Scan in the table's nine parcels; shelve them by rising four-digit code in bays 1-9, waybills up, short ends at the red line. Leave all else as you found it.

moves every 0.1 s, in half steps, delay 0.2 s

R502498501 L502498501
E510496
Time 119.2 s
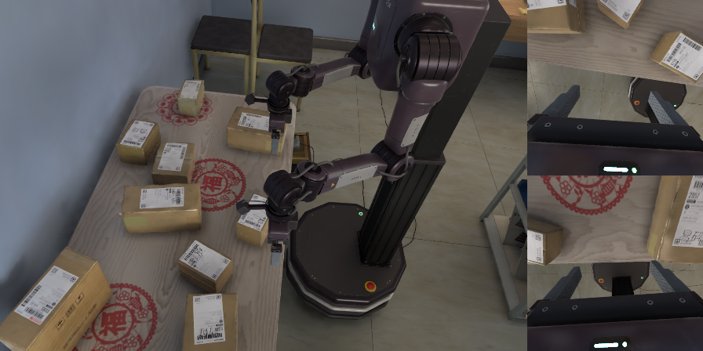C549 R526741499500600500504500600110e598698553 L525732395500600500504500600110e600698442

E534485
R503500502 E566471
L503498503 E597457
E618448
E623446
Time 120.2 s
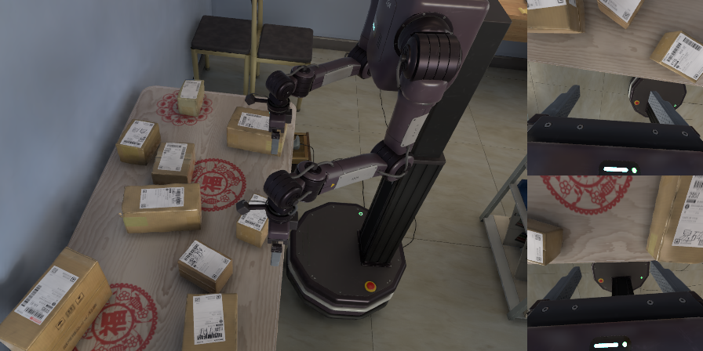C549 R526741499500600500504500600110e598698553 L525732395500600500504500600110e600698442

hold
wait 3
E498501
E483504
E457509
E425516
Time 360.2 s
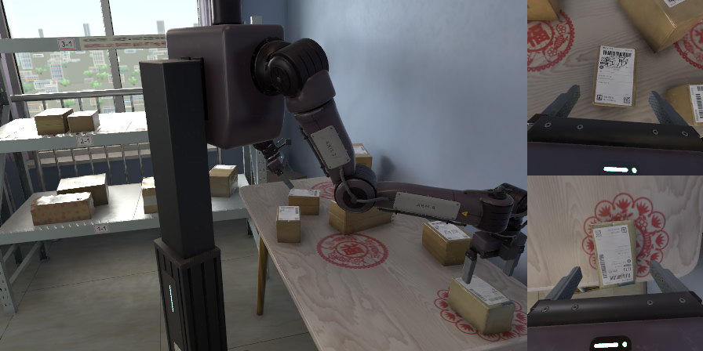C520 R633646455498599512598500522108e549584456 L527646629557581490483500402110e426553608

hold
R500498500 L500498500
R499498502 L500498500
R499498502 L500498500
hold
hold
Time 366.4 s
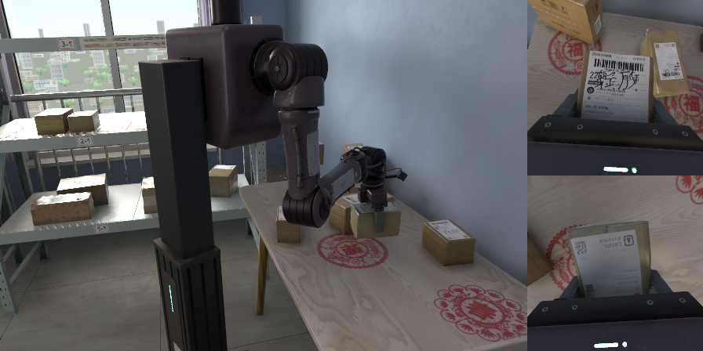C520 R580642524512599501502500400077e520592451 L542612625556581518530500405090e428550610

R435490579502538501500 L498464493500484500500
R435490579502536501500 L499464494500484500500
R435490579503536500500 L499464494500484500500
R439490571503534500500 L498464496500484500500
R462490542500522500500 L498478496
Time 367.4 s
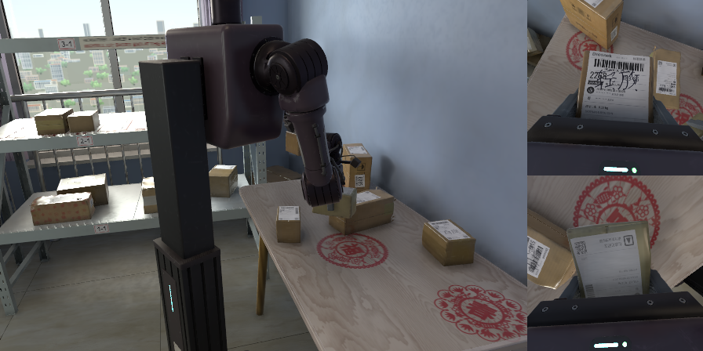C520 R556639555511599495455501411078e532589472 L542600624551581529549500413090e432548612

L498498496
R499498494
R499498494
hold
hold
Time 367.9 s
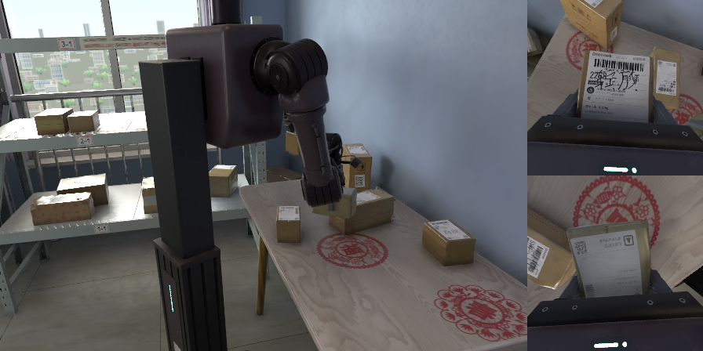C520 R556639554511599495455501411078e532589471 L542600624551581528549500413090e432548612

hold
R500492497 L498492496
R500480497e501480508 L498480496e504482501
R500464497e499462507 L500464497e504464501
R500452497e501454506 L500450497e504458501
R498448496e503456505 L497446495e506458502
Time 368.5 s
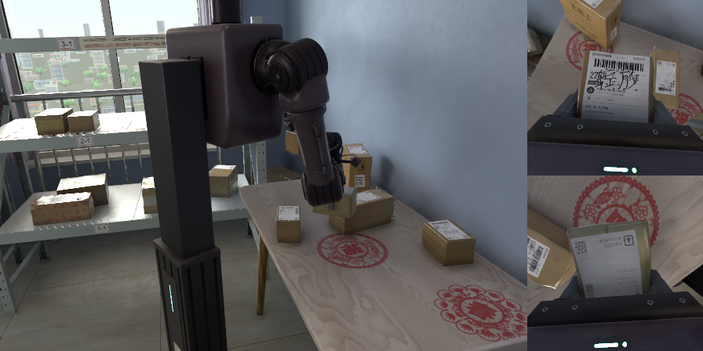C520 R556638554510599495455501411078e532587471 L542598624551581528549500413090e432546612

R500448497e503458505 L499448494e506460502
R500456497e501460506 L500456497e506462499
R500466497e495460506 L500466497e503464500
R500480497e491470505 L500480497e501474498
R500494497
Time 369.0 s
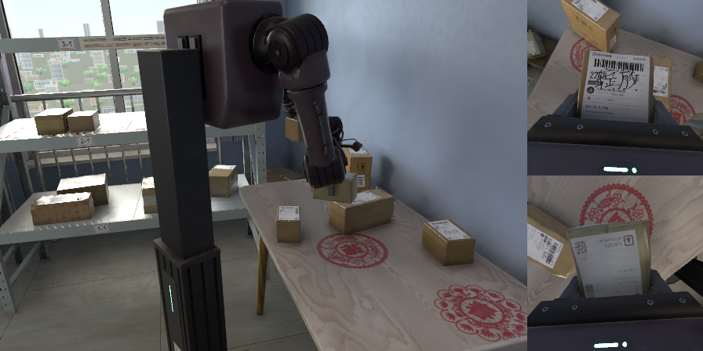C520 R556625554511599495455501411078e533576471 L542585624551581529549500413090e432535612

hold
hold
hold
hold
B499503502
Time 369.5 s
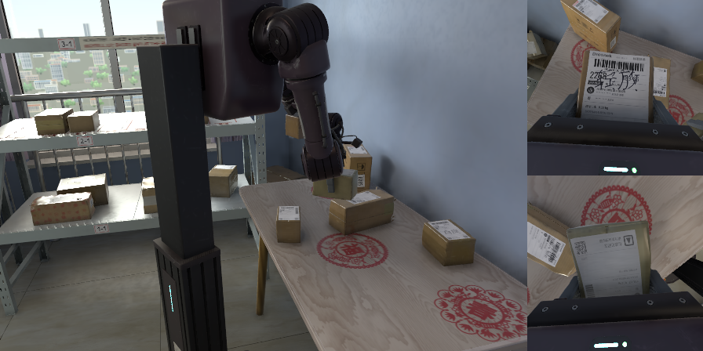C520 R556623554511599495455501411078e532572472 L542583624551581528549500413090e432531612

L498496496 B498509508
B496516516
B494523523
B492531530
B490538536
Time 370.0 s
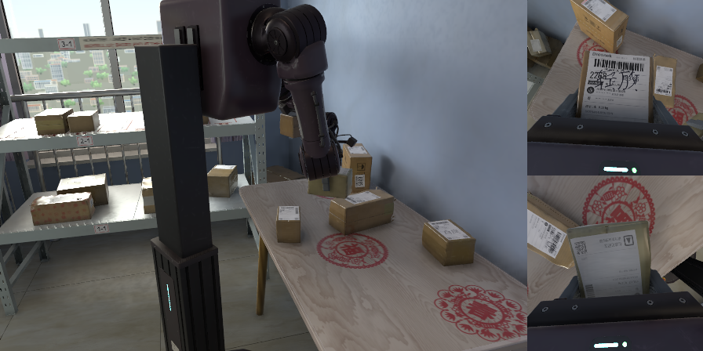C520 R551623560510599496458501409078e529572475 L534583629549581530552500415090e426531614

B488543542
B487547546
B485550549
B484553552
B484554554
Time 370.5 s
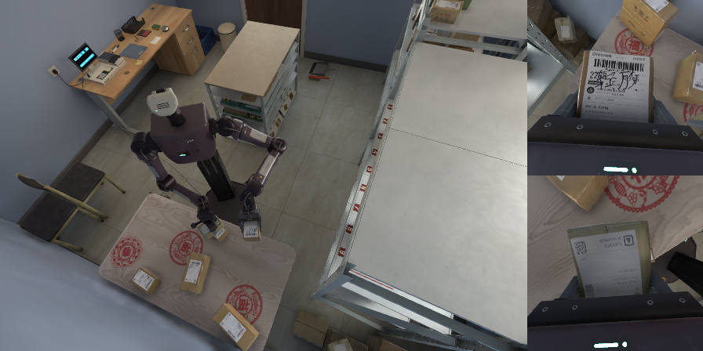C561 R392887372491599493439501579078e324836430 L461847355504581442400500493090e495795457

B484555555
B484555554
B484554553
B485551550
B487548547
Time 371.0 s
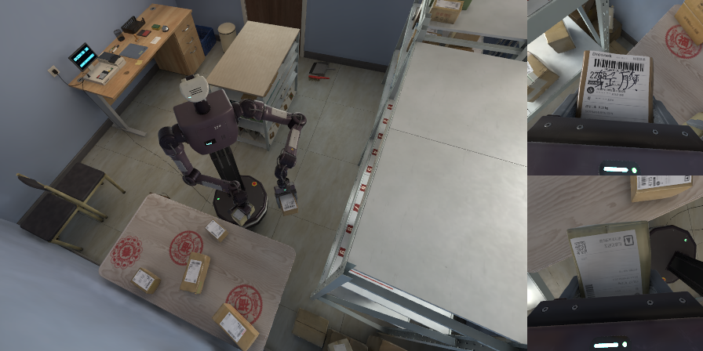C561 R441887396493599491424501565078e362836438 L512847393516581444404500473090e524795499

B488543543
B489538537
B491532531
B494525525
B496518518
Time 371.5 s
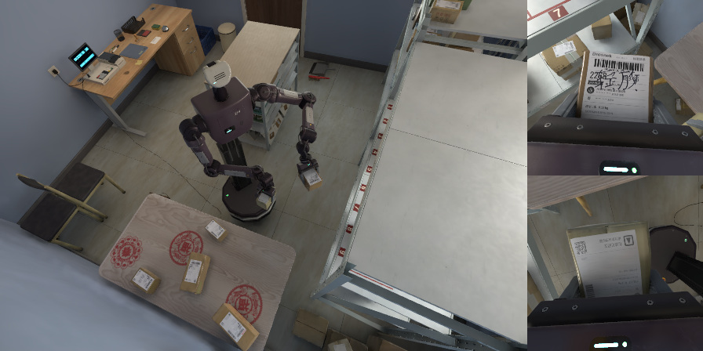C561 R474887419494599490415501552078e393836450 L544847428524581447409499458090e542795538

B497511510
B499505504
B504505506
B510511513
B515520521
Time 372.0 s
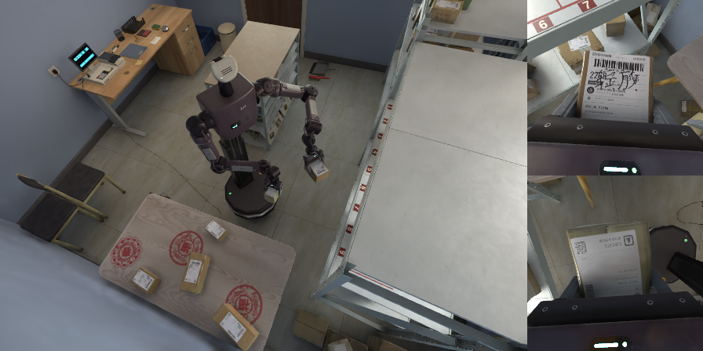C561 R485887429495599489412501547078e403836456 L555847442527581449412500453090e546796552

B520528529
B525536537
B529542543
B532546548
B534549552
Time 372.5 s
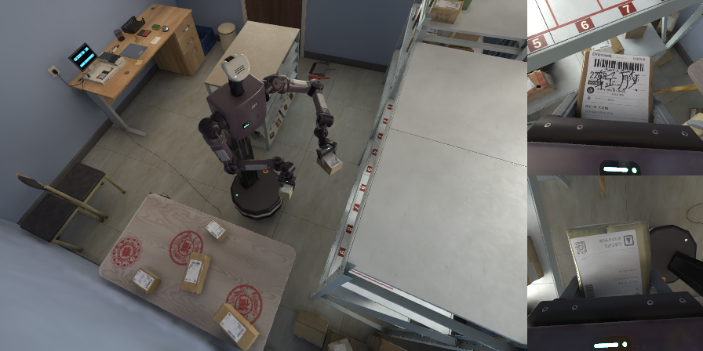C561 R513887437496599489407501537078e425836455 L581847457533581452418500443090e558795564

B536553555
B537555557
B538556559
B537555558
B536553556
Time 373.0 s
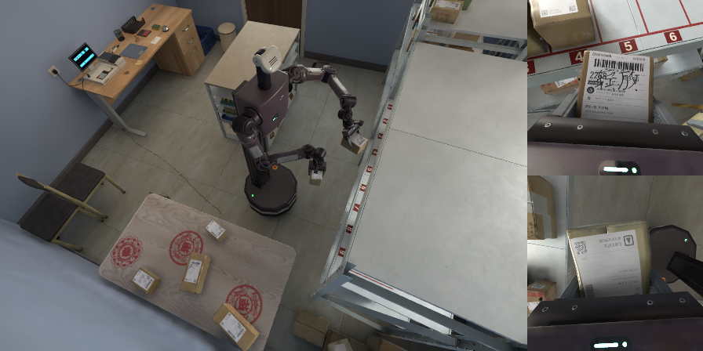C561 R563887460499599489402501517078e471836459 L625847494542581460431500428090e580795594

B535551553
B532546548
B529541543
B525535537
B520529531
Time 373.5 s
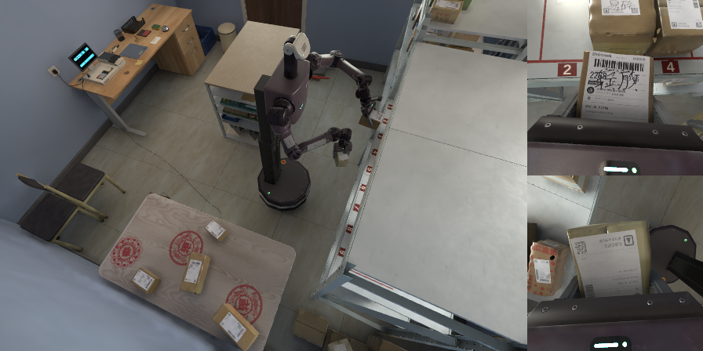C561 R606887494501599488400500497078e518836474 L660847540549581469447499415090e596795628

B515522523
B510514515
B505506507
hold
hold
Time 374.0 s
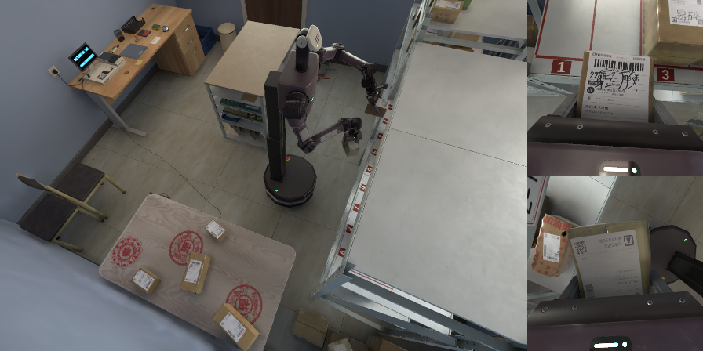C561 R623887512502599488401500488078e539836485 L673847563552581474455499411090e601795647

hold
hold
hold
hold
hold
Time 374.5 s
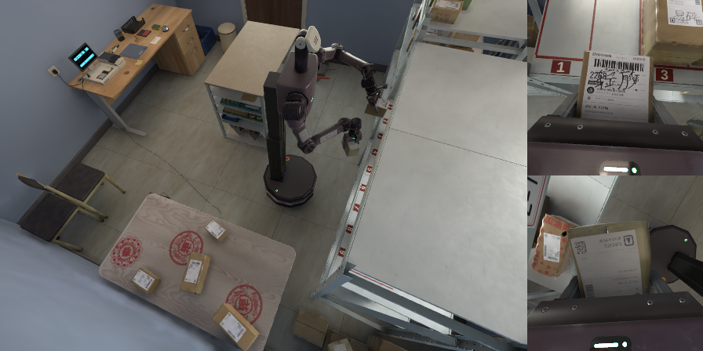C561 R623887511502599489401501488078e540836485 L672847562552581474455500411090e601795647

hold
L529504480
L566514464
R500498500 L581520457500498500500
L579520458
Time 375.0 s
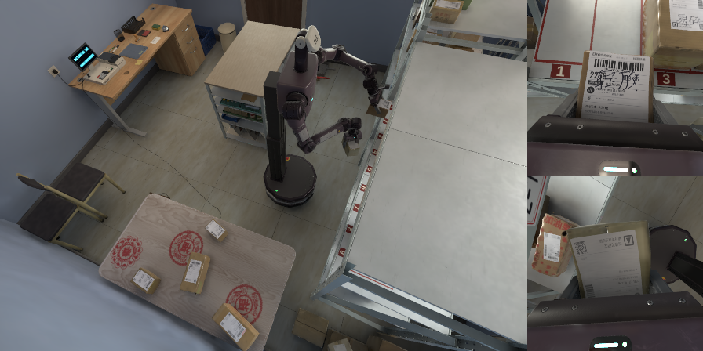C561 R622887511502599489401501488078e540836485 L677848559552581474455500411090e603796645

L572520462
L567520466
L565522466
L564524464
L561522468
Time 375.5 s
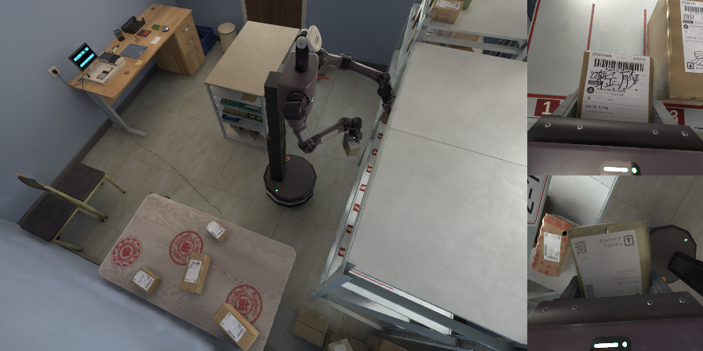C561 R623887511502599489401501488078e540836485 L699856549552582474456500410090e612801627

L552518473
L541512478
L532508481
L516508491
L501512497
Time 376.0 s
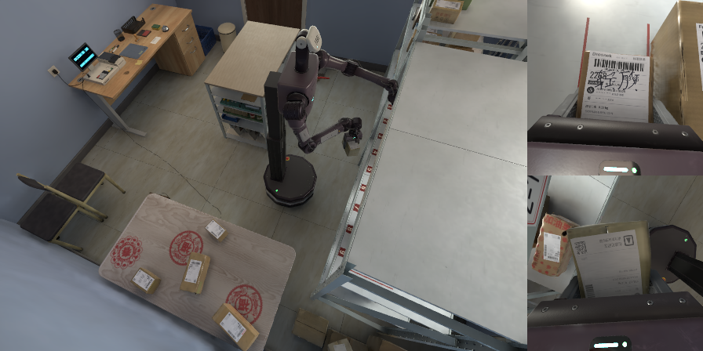C561 R623887511502599489401501488078e540836485 L714862541552582474456500410090e619800610

hold
L496500499
hold
hold
L497500499500500500511
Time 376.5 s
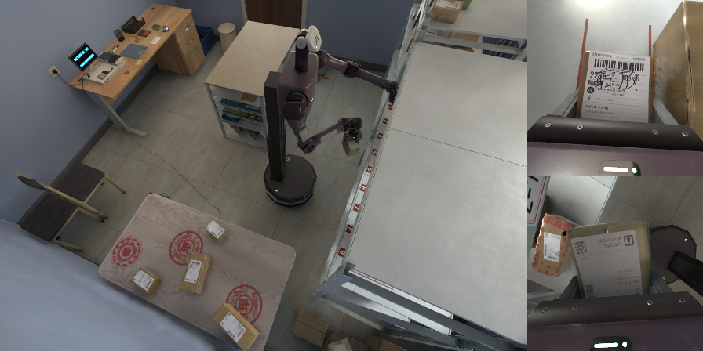C561 R623887511502599489401501488078e540836485 L716864541552581474456500410090e619800606

hold
hold
L496500499
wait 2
L479484507e501494516
L450460520
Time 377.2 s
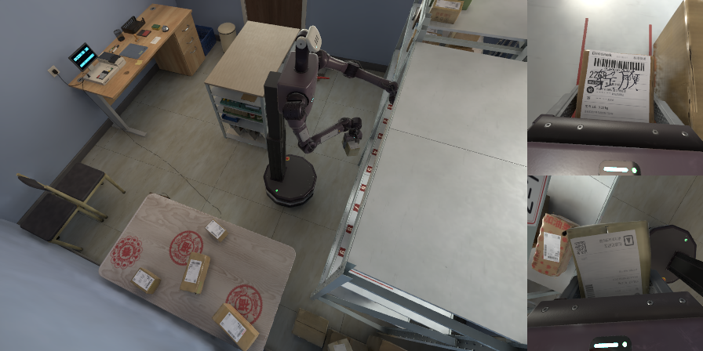C561 R623887511502599489401501488078e540836485 L716865540552581474456500410101e619800606

L429446534
L420448539
L414460540
L409472542
L405480543
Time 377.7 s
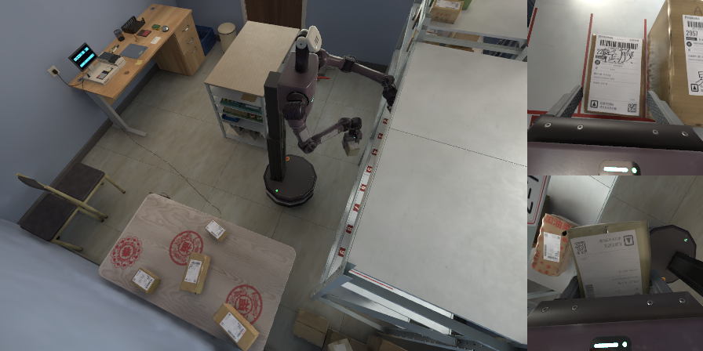C561 R623887511502599489401501488078e540836485 L703855547552581474456500410101e615800622

L403484544e461486569
L423488533
L461494517
hold
hold
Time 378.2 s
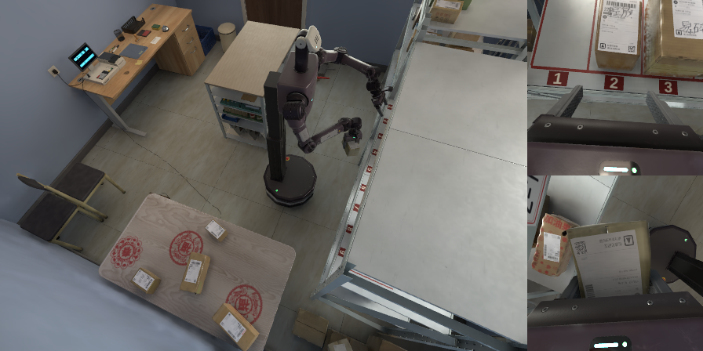C561 R623887511502599489401501488078e541836485 L679849558553581474456500410101e604798642

hold
hold
hold
L494494500
hold
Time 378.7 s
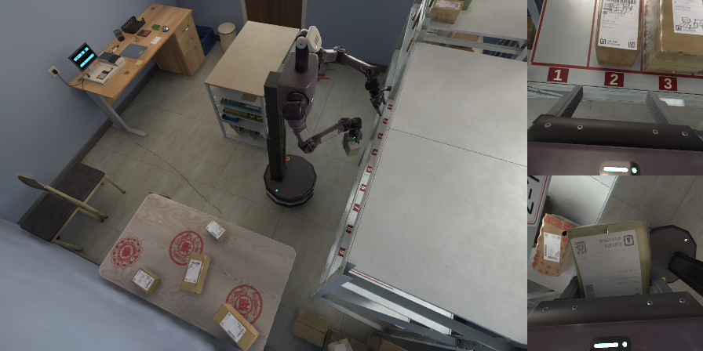C561 R623887511502599489401501488078e541836485 L678850559552581474456500410101e604798642

hold
hold
B501500503
L497498499 B504500512
B508500526
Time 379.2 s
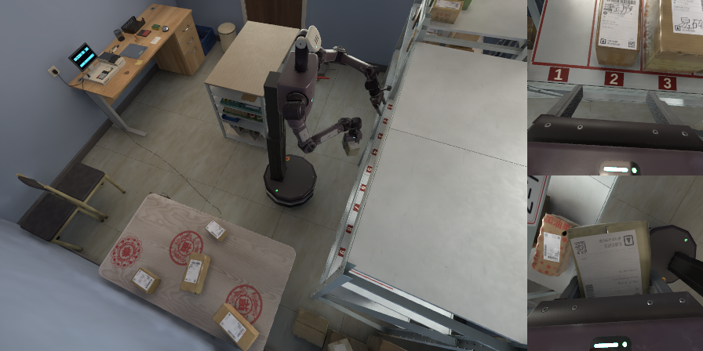C561 R623887511502599489401501488078e541836485 L678849559552581474456500410101e604798642

B513500539
B517500550
B520500559
B522500566
B524501571
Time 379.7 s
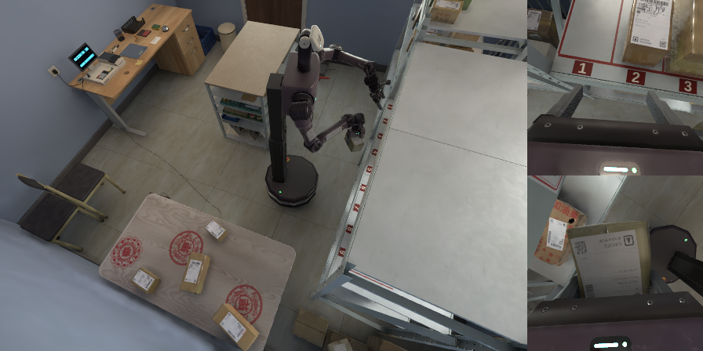C561 R632887522503599489403501476078e553836487 L681849575555581481467500406101e598798650

B524501574
B524501573
B523500569
B521500564
B518500557
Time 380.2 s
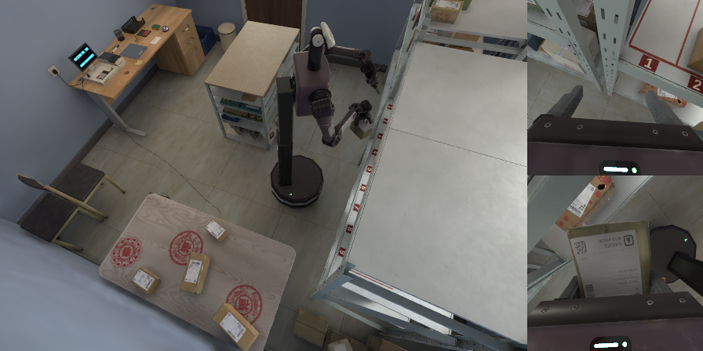C561 R648887550506599490413501451078e581836495 L681849615558581496493500400101e580798665

B515500546
B511500534
B507500522
B503500510
B503497510
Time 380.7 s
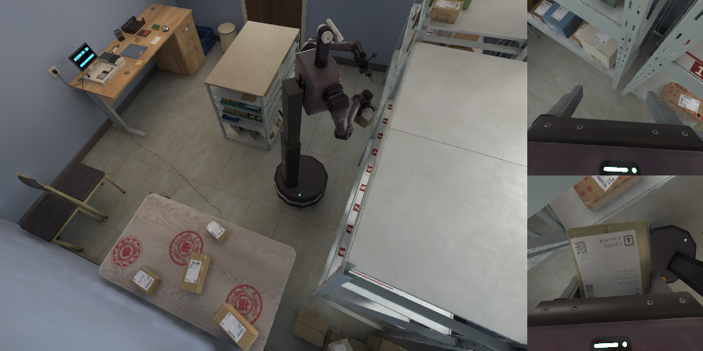C561 R654887573508599492424501435078e600836506 L674849644558581507513500401101e566798672

B507493522
B513488539
B518483552
B521480561
B522480566
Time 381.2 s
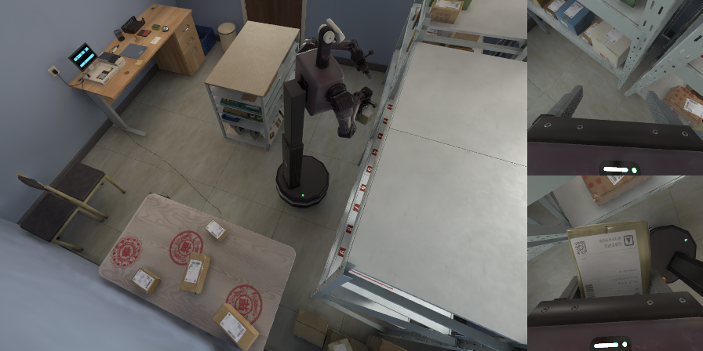C561 R655886579509599492429501430078e608836509 L670849650557581511519500402101e560798671

B522480566
B520481562
B517484553
B513488540
B509492525
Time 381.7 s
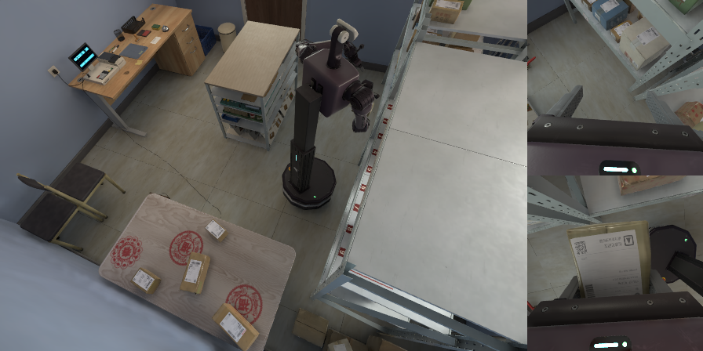C561 R660887600510599495449501414078e630836518 L656849672552582526544500410101e544798664

B503497510
hold
hold
hold
hold
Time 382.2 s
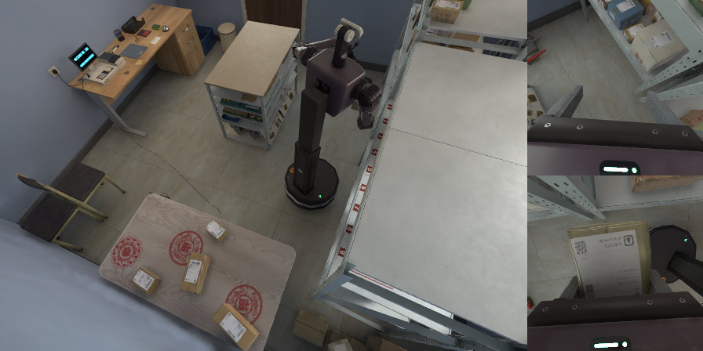C561 R660887607511599496457501410078e637836523 L650849679550582530552500414101e539798661

hold
hold
hold
hold
R497490497
